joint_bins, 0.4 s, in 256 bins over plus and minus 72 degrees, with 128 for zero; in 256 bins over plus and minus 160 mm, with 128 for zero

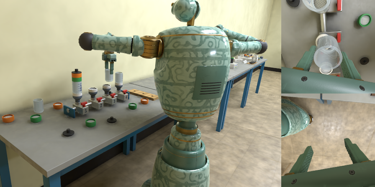R joints 99 93 -70 131 -126 134 123, 318 -400 318, 0 0 -100, 74 -68 0, 73. L joints 105 70 -96 112 -122 108 -69, 443 350 230, -1 -1 -100, -97 -24 1, 55. Torso joints 294. Base. Camera -957 713 542, 88 -38 -30, -38 -92 5

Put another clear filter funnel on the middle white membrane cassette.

128 128 128 128 128 128 128 170 125 130 127 123 128 123 123 120 128 128 128 128
